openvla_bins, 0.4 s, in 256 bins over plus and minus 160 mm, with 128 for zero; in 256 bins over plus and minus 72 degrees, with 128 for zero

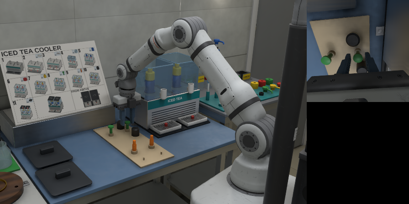R -111 83 1582, -2 93 36, 81 -19 55, 36. Camera 691, 2 -94 -35

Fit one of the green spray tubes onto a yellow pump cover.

128 128 128 128 128 128 0
